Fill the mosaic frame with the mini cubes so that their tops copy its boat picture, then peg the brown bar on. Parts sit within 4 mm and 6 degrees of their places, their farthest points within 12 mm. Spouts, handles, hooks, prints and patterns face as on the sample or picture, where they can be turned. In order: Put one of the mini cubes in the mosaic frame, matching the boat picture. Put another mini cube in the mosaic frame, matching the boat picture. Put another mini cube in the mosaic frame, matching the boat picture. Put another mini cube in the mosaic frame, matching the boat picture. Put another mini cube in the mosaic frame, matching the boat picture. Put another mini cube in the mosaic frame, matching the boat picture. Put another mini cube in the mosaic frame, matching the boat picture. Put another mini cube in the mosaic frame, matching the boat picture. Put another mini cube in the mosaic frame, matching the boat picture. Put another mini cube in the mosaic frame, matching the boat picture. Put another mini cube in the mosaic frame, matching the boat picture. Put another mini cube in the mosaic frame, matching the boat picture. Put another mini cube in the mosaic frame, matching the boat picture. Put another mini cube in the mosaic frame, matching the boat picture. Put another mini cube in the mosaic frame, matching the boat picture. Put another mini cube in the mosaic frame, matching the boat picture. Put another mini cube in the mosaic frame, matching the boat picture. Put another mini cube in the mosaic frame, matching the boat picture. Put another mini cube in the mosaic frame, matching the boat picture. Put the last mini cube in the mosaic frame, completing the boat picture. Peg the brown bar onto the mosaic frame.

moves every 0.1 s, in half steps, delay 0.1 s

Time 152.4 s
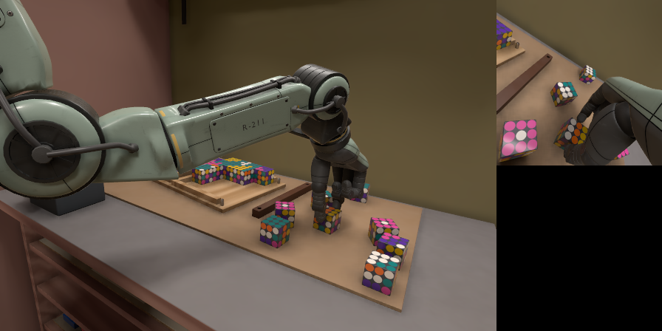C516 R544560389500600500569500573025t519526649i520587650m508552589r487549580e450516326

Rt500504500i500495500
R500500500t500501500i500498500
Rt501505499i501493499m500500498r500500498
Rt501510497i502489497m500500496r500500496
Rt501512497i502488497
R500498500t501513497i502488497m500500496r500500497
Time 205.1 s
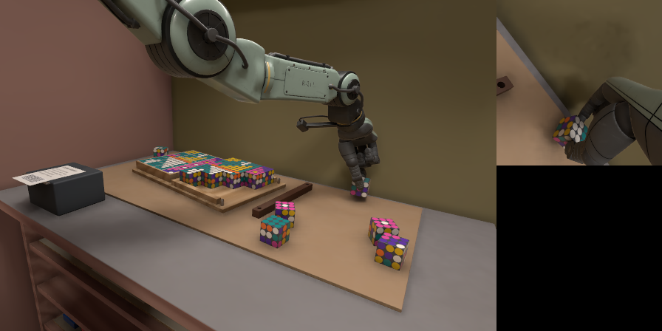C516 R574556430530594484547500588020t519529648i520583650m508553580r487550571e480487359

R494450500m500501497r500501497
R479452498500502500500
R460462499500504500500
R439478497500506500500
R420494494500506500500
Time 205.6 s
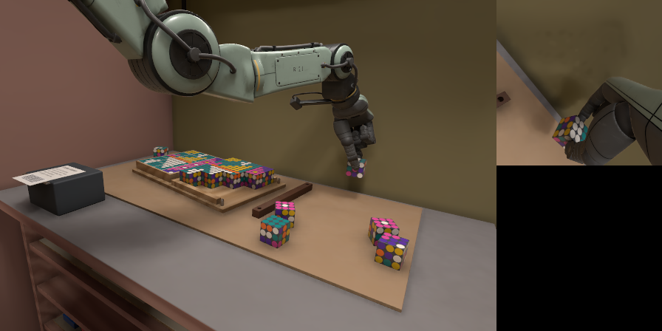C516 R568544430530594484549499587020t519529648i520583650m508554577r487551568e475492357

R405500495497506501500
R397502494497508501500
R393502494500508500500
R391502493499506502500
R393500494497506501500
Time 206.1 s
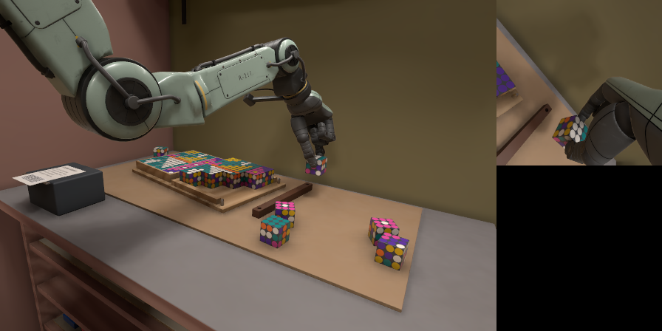C516 R541544428529594482554499584020t519529648i520583650m508554577r487551568e457507350

R393502492497508501500
R393504492499508502500
R393502494499508502500
R393500494497506501500
R393502494499506502500
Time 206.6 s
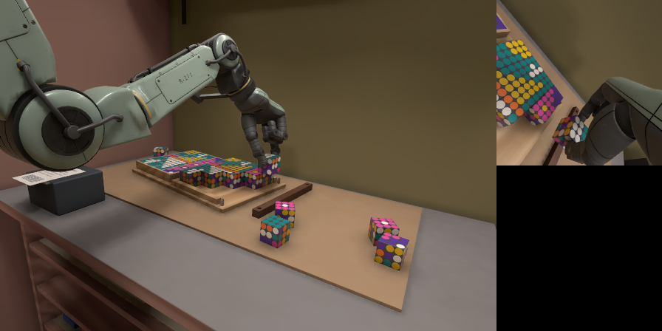C516 R512544426528594480560499580020t519529648i520583650m508554577r487551568e440515342

R393502494499506502500
R399502494499508502500
R415502497499508502500
R436508498497506501500
R460514499
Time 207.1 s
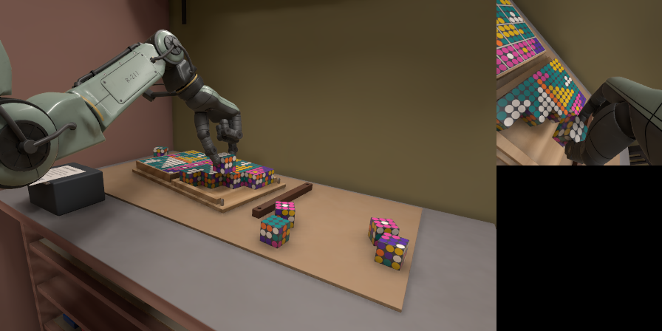C516 R486544425526594478565499576020t519529648i520583650m508554577r487551568e428519335

R477514497499502502500
R489508500
hold
hold
R503514499500502500500
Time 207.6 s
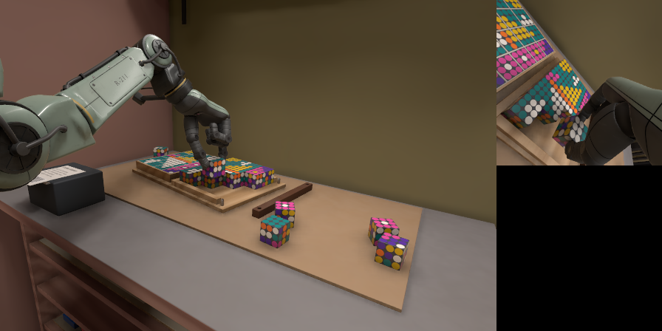C516 R481546424525594478566500575020t519529648i520583650m508554577r487551568e426520334

R501528498503504499500
R501536498
R500534500
R498532499
R497526501t502509498i501491498m500500499
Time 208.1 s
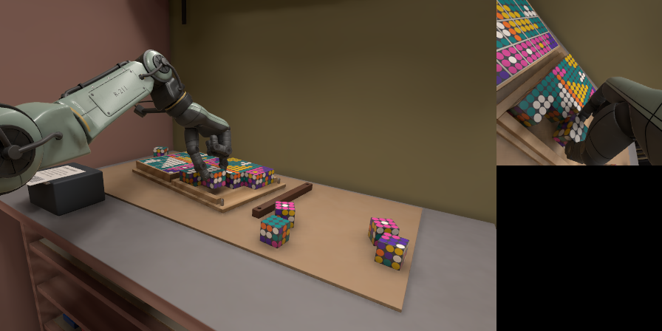C516 R481554424525594478567499574020t519529648i520583650m508554577r487551568e425520332

R497518501t500503500i500497500m500500499
R497512501t500499500i500501500m500500501
R497508501m500500501
Rt500499500i500501500
hold
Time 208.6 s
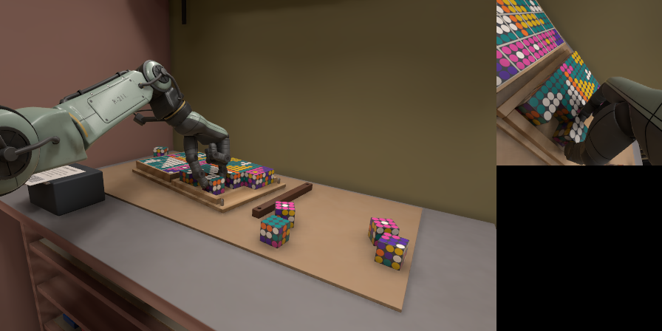C516 R481558424526594478567499574023t520527649i520585650m508554577r487551568e425520331

R500500500501500498500t500497500i500503500
R499498497510498491500t500495500i500504500m500499504r500499503
R495494496520498482500t500496500m500500507r500499506
R492492493527498476500m500500507r500497508
R495494491529498475500m499500507r500499507
R498496495529500475500m499499506r500499505
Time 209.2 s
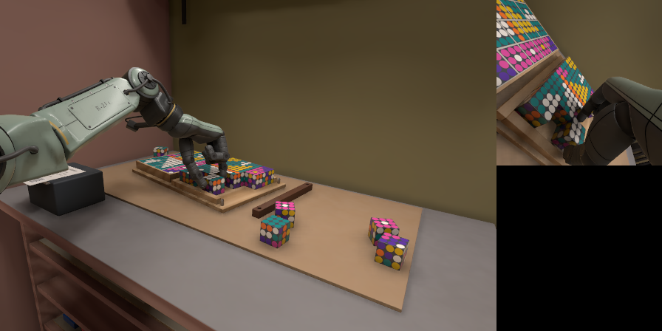C516 R480557424537593490565482574029t519523649i520589650m508553583r487549574e422522322

R504498501526500478500i499500500r500500503
R510502513516500487500m500500502
R517502522
R521500523
R518500520
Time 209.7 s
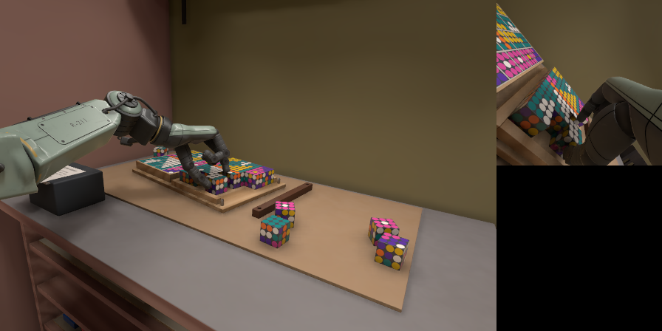C516 R483556427550586507561459568029t519523649i519590650m508552589r487548579e420522315

R512500513
R508498507
hold
R501500503
hold
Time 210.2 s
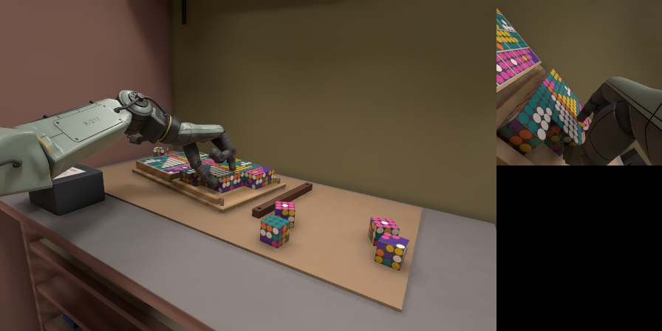C516 R486556430550586507561460568029t519522649i519590650m508552589r487548579e421522319

R500500500
hold
R499494497495500502500
R499486497491500507500
R500474500483500515500
R503466499480500518500
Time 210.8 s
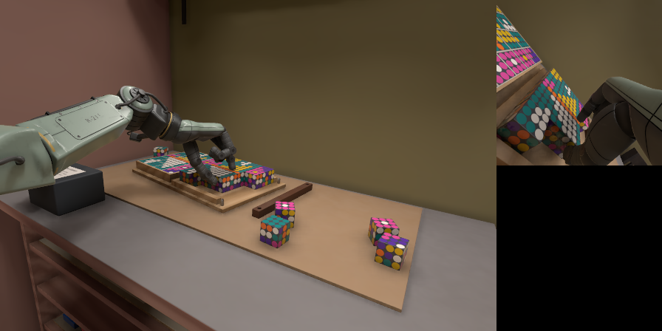C516 R486555430548588504561463570030t519522649i519590650m508552589r487548579e421522320

R508466490487498516500
R515476474495496513500
R526486456499496513500
R534494440500498515500
R542500426500498515500
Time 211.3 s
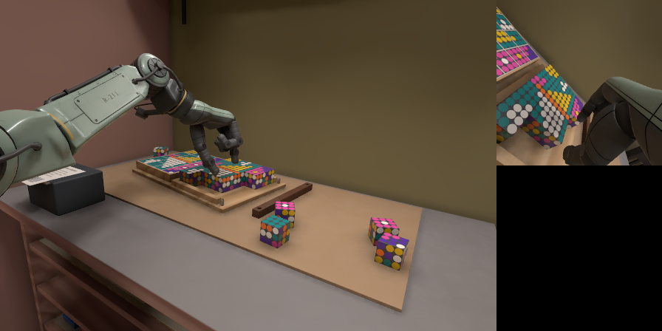C516 R488548424535594496564479574030t519522649i519590650m508552589r487548579e423522323

R547500420502496516500
R548500416502496516500
R548498416501498513500
R550500417499498513500
R550500417499498514500
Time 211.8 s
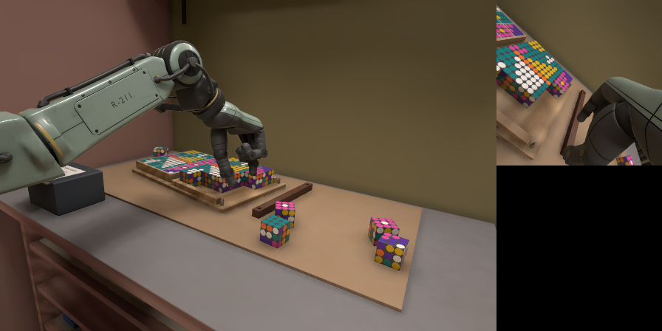C516 R500548402521598499564487576030t519522649i519590650m508552589r487548579e421522314

R548500416500498515500
R547504420500498515500
R541518430499498514500
R535528445499500514500
R523526464500500511500
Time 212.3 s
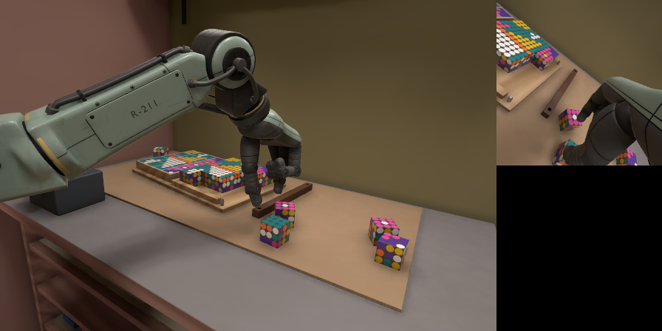C516 R512550380507600500563496578030t519522649i519590650m508552589r487548579e423522313

R513520479499500508500
R506512490
hold
hold
hold
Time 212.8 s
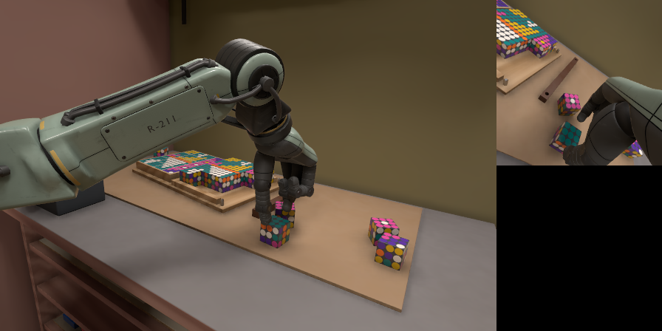C516 R516554375500600500563500578030t519522649i519590650m508552589r487548579e426522314

R499506502
R500514500
R500524500
R500528500t500502500i500497500
R498524499t500505500i500494500
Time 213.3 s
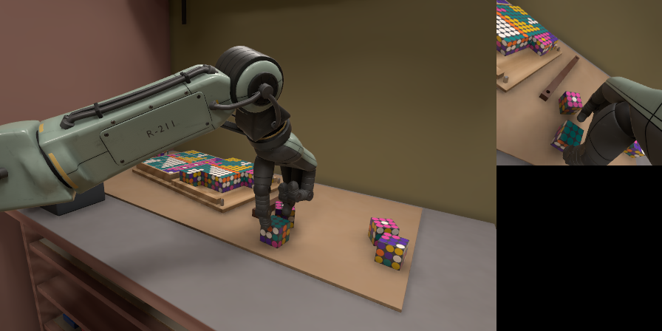C516 R516557375500600500563500578030t519522649i519590650m508552589r487548579e425522314

R498516499t500505500i500494500
R500508500t500505500i501494500
Rt500504500
Rt500502499i500495499
Rt501507499i501491498m500500497r500501498
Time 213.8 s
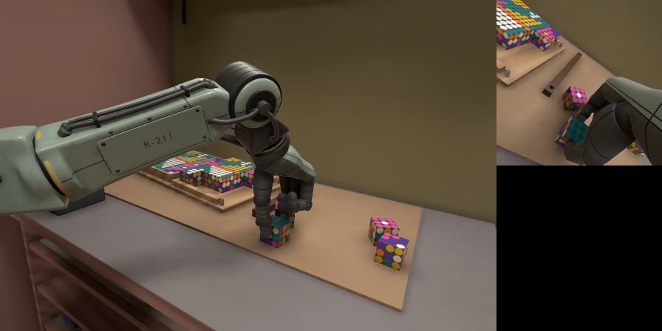C516 R516561375500600500563500578022t520527649i520584651m508552589r487548579e424522313

Rt501512498i502487497m500500496r500500496
Rt501513497m500500496
Rt501514497i502486497m500500496r500500497
R500494500i501486497m500500496r500500497
R500486500m500500496r500500497
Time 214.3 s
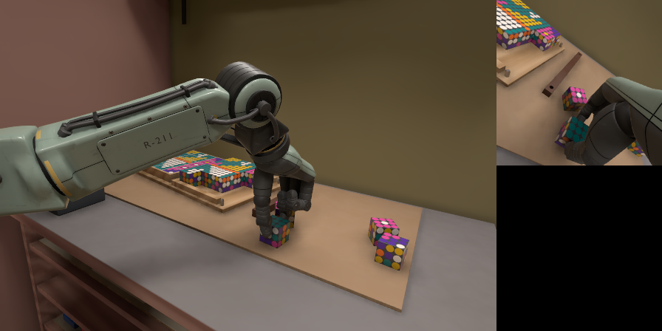C516 R516561375500600500563500578020t520528648i521582650m508552584r487548575e424522313

R500472500t501512498m500500496r500501497
R500460500i502487497m500500496r500501497
R500454500t501511498i502488497m500500497r500501497
R499452502500498500500t501510498i502490498m500501497r500501497
R495452507500488500500i501491498
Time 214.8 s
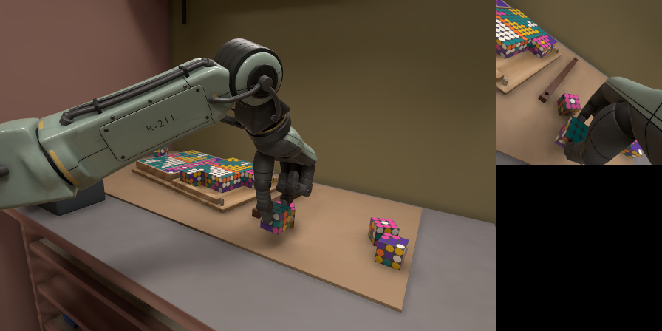C516 R516553375500600500563500578020t520528649i520582650m508553578r487550570e426522314

R490456515499478502500t501509498m500501499r500501498
R482472523499472502500r500501499
R477490532500466500500t501510498
R470500538500464500500t501512498i502489498
R466500542499464502500t501513497i502487497
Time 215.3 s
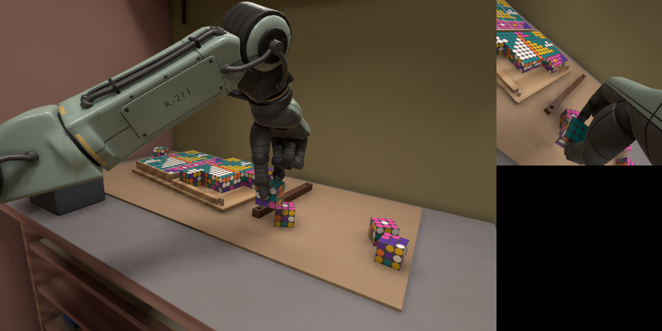C516 R512544380501600500545500589021t520528649i520582650m508554576r487551567e431521317

R465498544501464503500
R465500544502464501500t501512498
R465500544500466500500i502488497
R465498544500466500500
R465500544501464503500
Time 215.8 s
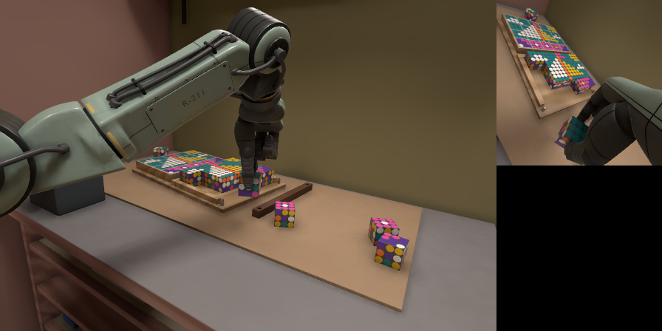C516 R503544392501600499512501599021t520528649i520582650m508554576r487551567e436521321

R465500544501464503500
R465500544502466501500
R465500544502466501500
R463500544500464500500
R465498544500464500500
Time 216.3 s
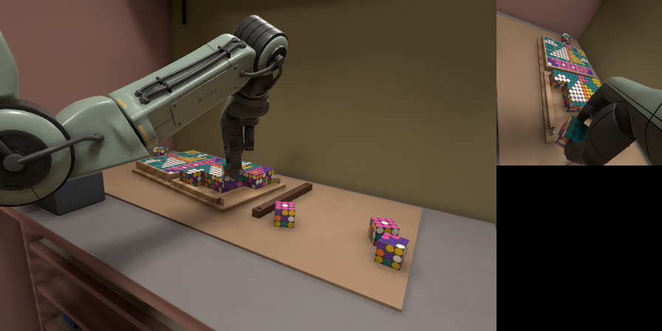C516 R493544404500600500478500598021t520528649i521582650m508554576r487551567e441519327

R465498544501466503500
R467500545502466501500
R466500542500464500500
R466498542500464500500
R471500536502466501500
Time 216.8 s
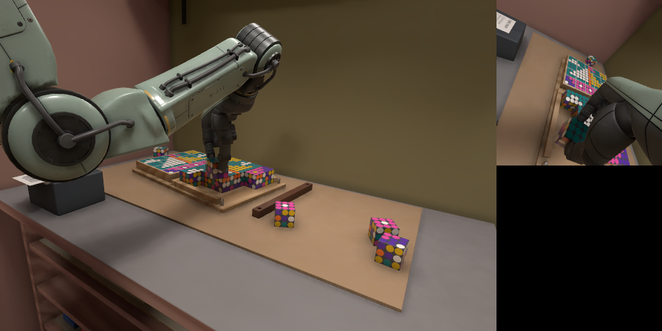C516 R483544416501600500446501584021t520528649i521582650m508554576r487551567e446515337

R477502530501468503500
R484508519499474502500
R491512512500482500500
R496510505500490500500
hold
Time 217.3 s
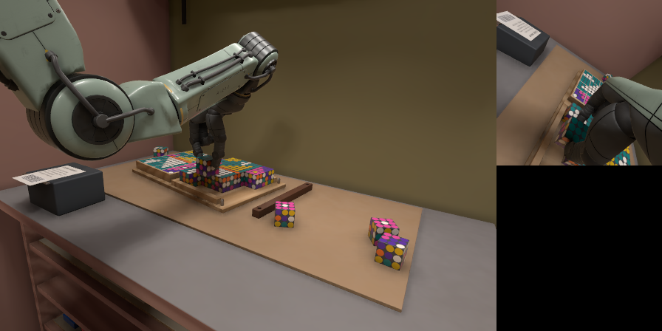C516 R477546424500600500426500567021t520528649i521582650m508554576r487551567e449512345

hold
R501510498502502501500
R500522500503502499500
R500524500
R501520503
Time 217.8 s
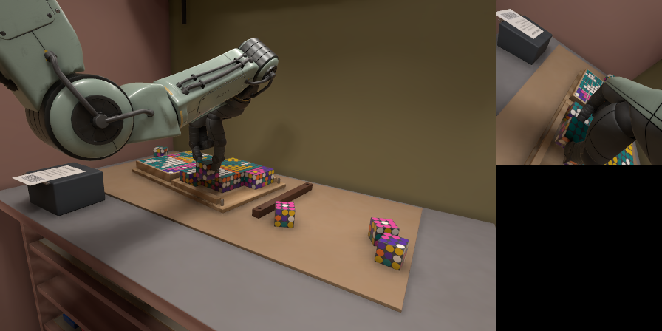C516 R477549424500600500425500566021t520528649i521582650m508554576r487551567e449512345

R503518503
R503514503
R502512501
R500514500
R498516499
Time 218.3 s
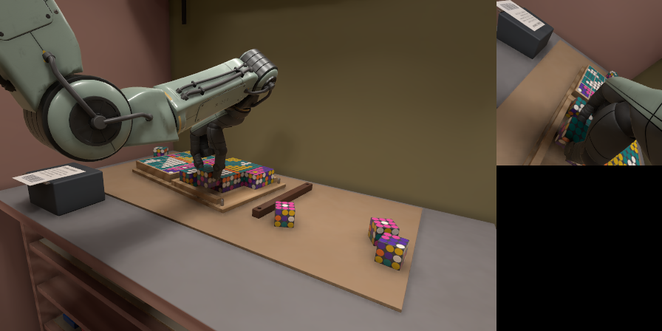C516 R478554424501600501425500566021t520528649i521582650m508554576r487551567e448512344

R498516499t502509498i501492498
R500514500t500503500i500497500
R500512500t500499500i500501500
R500508500
R500504500t500499500
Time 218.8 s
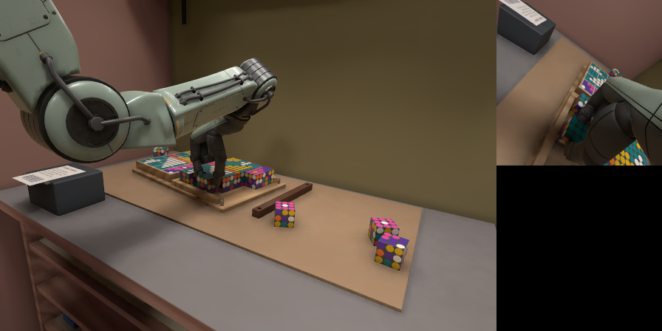C516 R478558424501600501425500566023t520527649i520583650m508554576r487551567e448513344

Rt500499500i500501500
R500500500501500503500t500497500i500503500
R503498497510500513500t500495500i500506500m500499504r500499503
R504494495520498521500t499497500i499505500m500500507r500497507
R507492492524498527500m500500507r500497508
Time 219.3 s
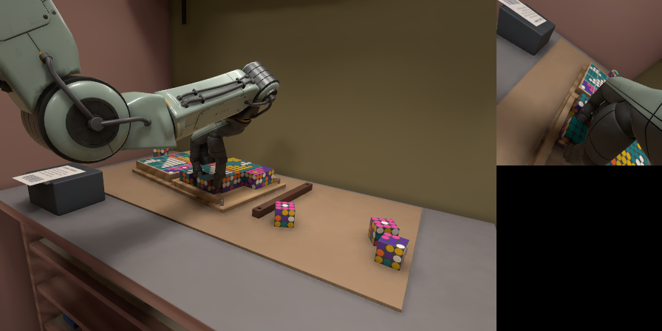C516 R478558425497600504425495566028t520523649i520587650m508553577r487551568e449513343

R507494492523500528500t500501500m500500507r500499507
R501498496523500528500m500499506r500500505
R496500500522500526500m500500503
R488498508514500514500m500500502r500500502
R480498518505500504500m500500502
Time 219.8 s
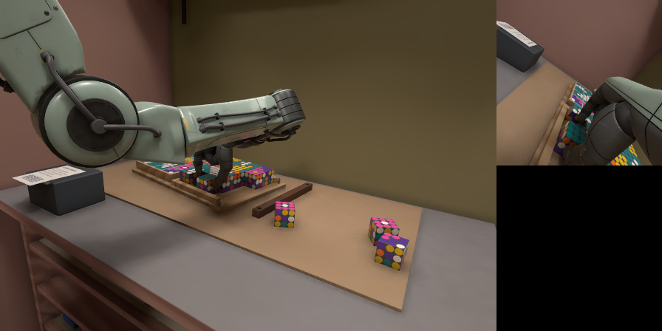C516 R478556424472593525430462561030t520523649i519590650m508553588r487548579e453512340

R477500519
R481500516
R487500512
R491500507
hold
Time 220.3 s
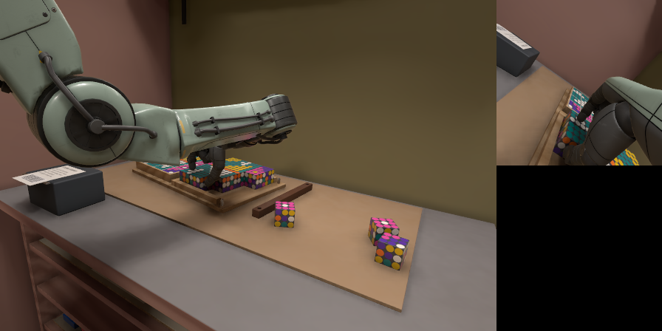C516 R473556429470591527431460560029t520523649i519590650m508552589r487548580e451513340

hold
hold
R502494501497500497500
R503486499491500490500
R500474500485500483500
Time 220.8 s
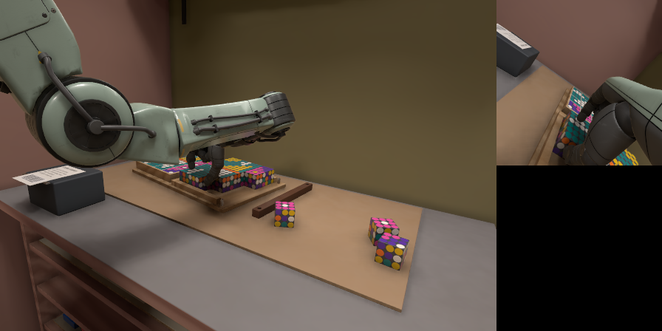C516 R473555429472593526430462561029t520523649i519590650m508552589r487548580e451513341

R496464505482502480500
R490466515486508486500
R480476529494516493500
R469490546495522496500
R461496562495526496500
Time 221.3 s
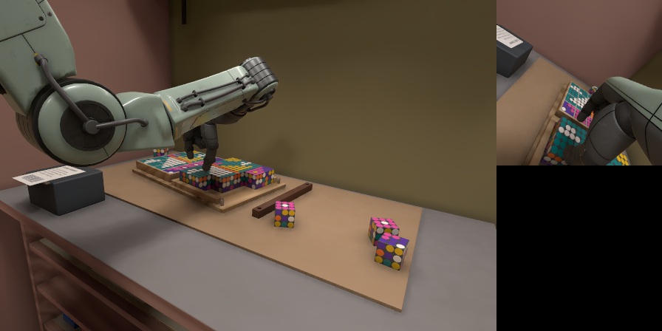C516 R470548433485598516432478570029t520523649i519590650m508552589r487548580e447513342

R452498578495526496500
R447500586495526496500
R445500590497528497500
R444500592497528497500
R442500591495528496500
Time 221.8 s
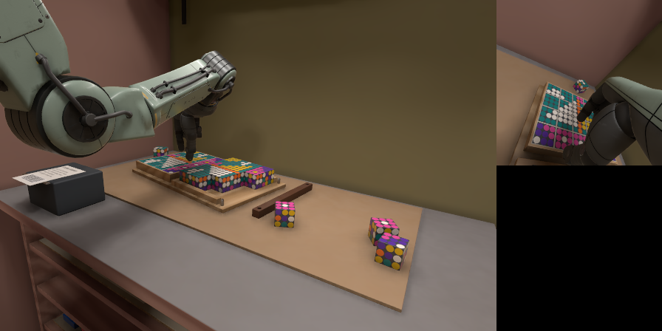C516 R457548455492599513452485586029t520523649i519590650m508552589r487548580e441513349

R442498591495528496500
R444498592497526497500
R444500592497526497500
R444500592494528498500
R444498592494528498500
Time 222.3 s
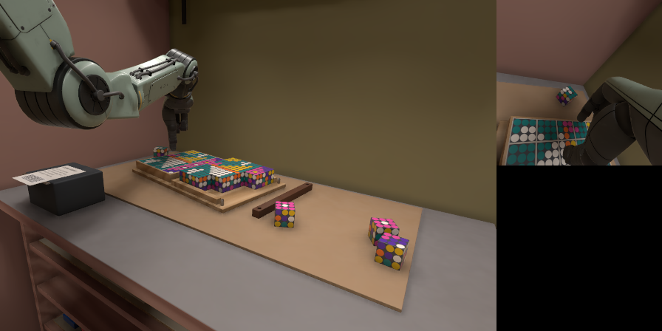C516 R441548480498600508475492596029t520523649i519590650m508552589r487548580e434507363

R445500590496526499500
R447504585496526499500
R457512571496526499500
R467522556496524499500
R478526541496520499500
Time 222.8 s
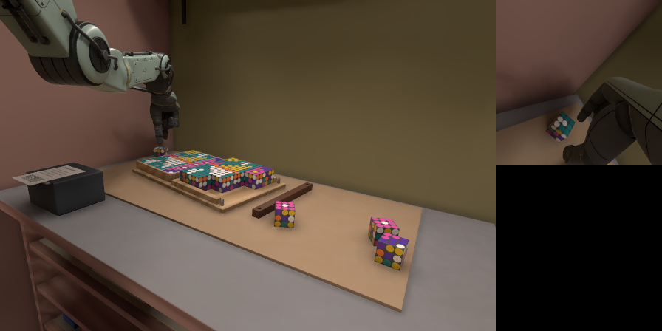C516 R428550502500600502500498600029t520523649i519590650m508552589r487548580e426492383

R485522528498516499500
R491516518498510499500
hold
R500500500
R501500498
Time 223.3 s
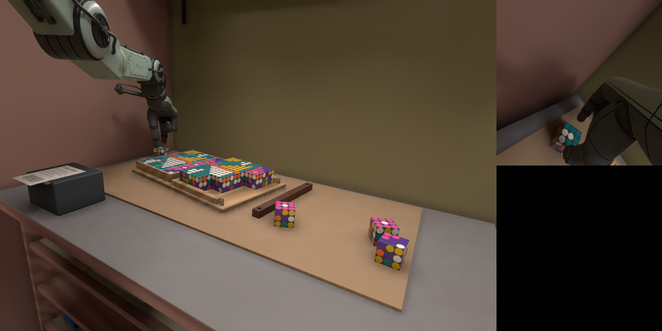C516 R425554508500600499510501600029t520523649i519590650m508552589r487548580e423481393

hold
R500500500
R500498500e500512496
Re500524494
Re500532494
R500500500e500534496
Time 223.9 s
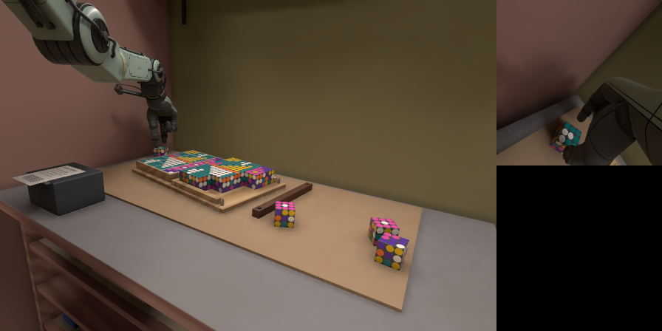C516 R425554508500600500510500600029t520523649i519590650m508552589r487548580e423484392

Re501530498
R500502500
R500500500
hold
hold
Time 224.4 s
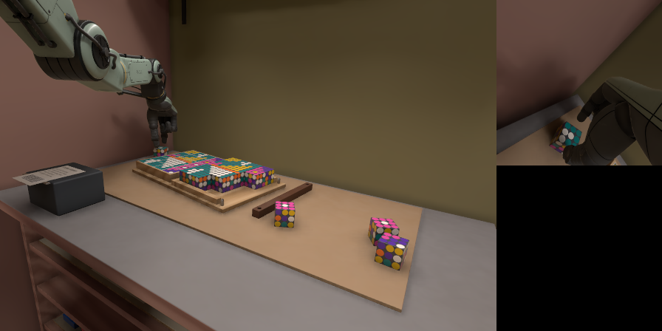C516 R425554508500600500510500600029t520523649i519590650m508552589r487548580e423490391

hold
R500506500
R500514500
R500522500
R500528500t500502500i500497500
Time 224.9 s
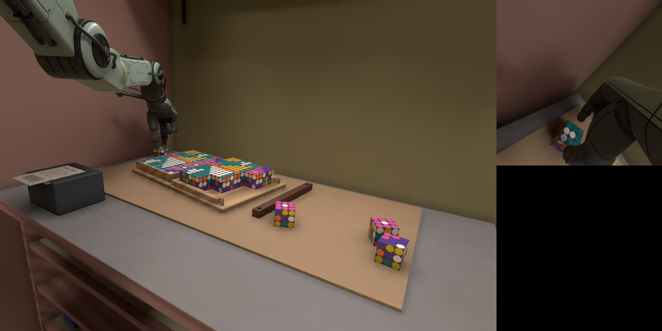C516 R425556508500600500510500600029t520523649i519590650m508552589r487548580e423490392

R500524500t500506500i500494500
R500516500i500494500
R500508500t500505500i501494500
Rt500502499i500497499
Rt500506498i501493498m500500498r500500498
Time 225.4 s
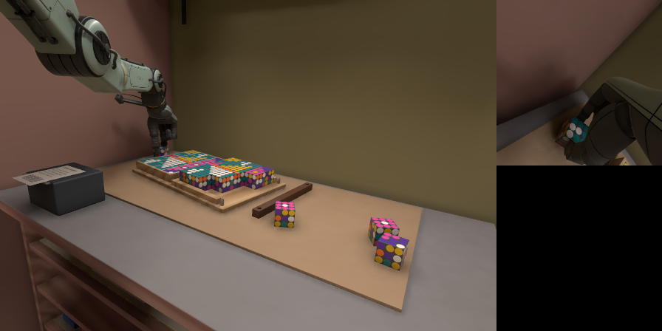C516 R425561508500600500510500600021t520528649i520584650m508552589r487548580e423489393

R500502500t500511497i501488497m500500496r500500496
Rt501512498i502488498
Rt501512498m500500496r500500496
Rm500500496r500500497
R500494500m500500496r500500497
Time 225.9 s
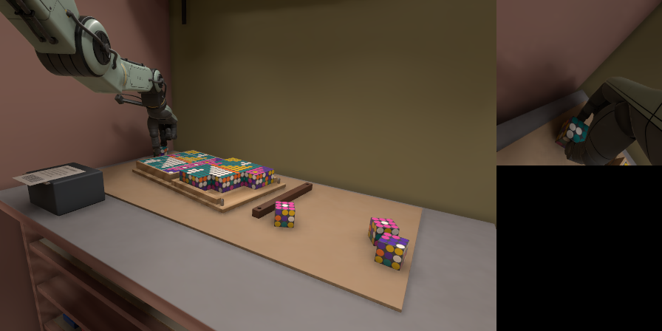C516 R425561508500600500510500600020t520529648i521583650m508553584r487548574e423488393

R501486498m500500496r500501497
R501472498
R500460500m500500496r500501497
R500454500
R501452498500502500500t502511498i501488497m500501497r500501498
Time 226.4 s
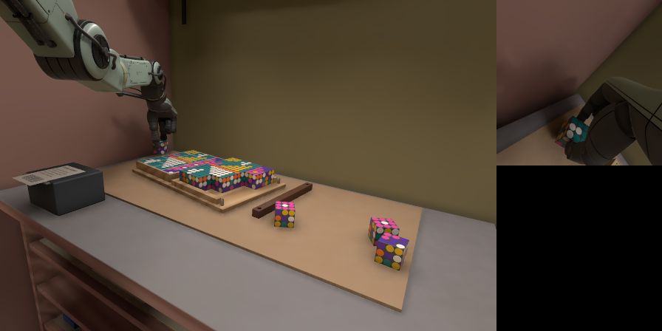C516 R425554507500600500510500600020t520529648i521583650m508553578r487550570e423490391

R506452491500512500500
R514456482500520500500m500501499r500502498
R521472468499528502500
R528490457499532502500
R533500449498534499500
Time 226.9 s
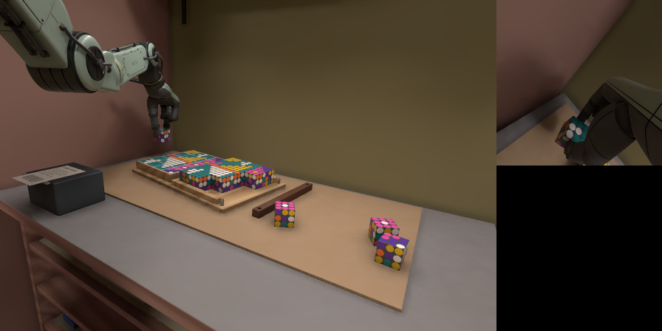C516 R429544502499600501527500596021t520528648i520582650m508554576r487552567e422495387

R538502442498534499500
R541502439498534499500
R541502441498536499500
R535502449498536499500
R527502459498534499500
